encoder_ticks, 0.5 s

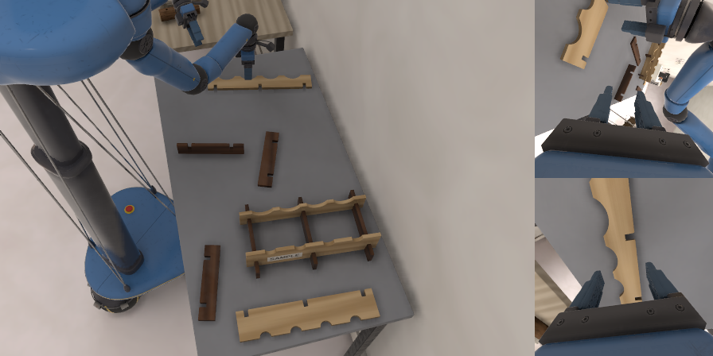R joints 0 26 69 3 -92 -125, 607 -204 91, 6 5 -100, -82 -57 -8, 74. L joints -8 37 51 57 -108 166, 542 -28 198, -43 -75 -50, -25 -44 86, 41. Torso joints 816. Base. Camera -511 -953 1383, 47 27 -84, 52 -85 2
2046,2347,2833,2078,1002,630,74,1959,2466,2624,2698,825,3939,41,816,0,0,2048

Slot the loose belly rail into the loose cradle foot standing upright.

2039,2388,2693,2050,1067,640,74,1959,2467,2624,2698,825,3939,41,816,0,0,2048
